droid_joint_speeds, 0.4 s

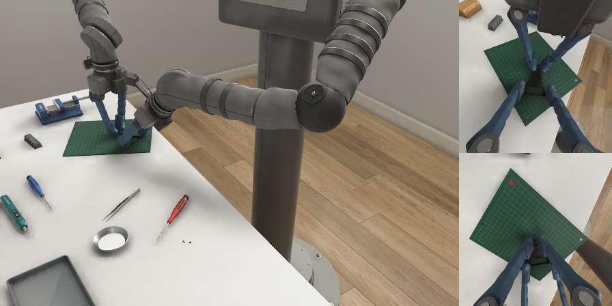R joints 44 73 -75 128 88 -89 -5, 338 -333 775, 0 0 -100, -100 5 0, 9. L joints 54 4 -94 93 -139 51 -15, 342 -264 774, -3 -67 -74, -100 5 0, 49. Camera 1062 500 1385, -70 -45 -55, -54 84 1

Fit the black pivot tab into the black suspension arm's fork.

[0.00, 0.00, 0.00, 0.00, 0.00, 0.00, 0.00, 0.96, 0.01, -0.01, 0.00, -0.01, 0.02, 0.01, -0.01, 0.63]
